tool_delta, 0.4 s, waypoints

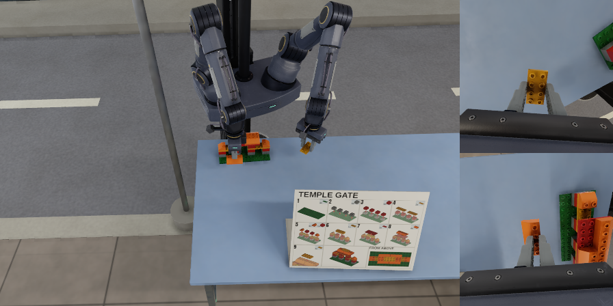R -5 1040 857, 0 100 0, -4 0 100, 8. L 299 1088 935, 0 100 0, -77 0 63, 31. Base. Camera 1185, -2 77 64, 100 2 0

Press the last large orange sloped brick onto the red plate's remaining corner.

R489592485500500498492 L500500500500500500471 B500500500
